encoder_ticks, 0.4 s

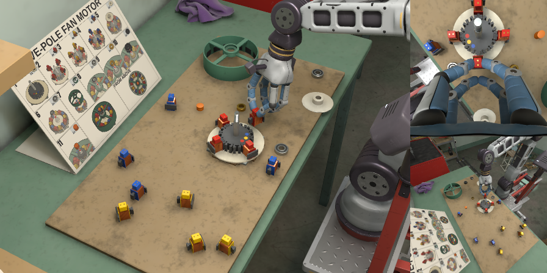R joints 3 -18 125 15 68 22, 621 43 103, 12 23 -97, 87 -49 -1, 9, tips 18 -13 146, 18 12 147, -18 5 144, -18 -7 144. Torso joints 138. Base. Camera 240 1013 1005, 35 -63 -70, -88 -48 -1
2082,1839,3466,2214,2820,2296,9,18,-13,146,18,12,147,-18,5,144,-18,-7,144,138,0,0,2048

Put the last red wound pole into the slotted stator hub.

2081,1843,3486,2214,2795,2292,0,18,-3,142,18,-3,141,-18,-3,140,-18,1,140,138,0,0,2048
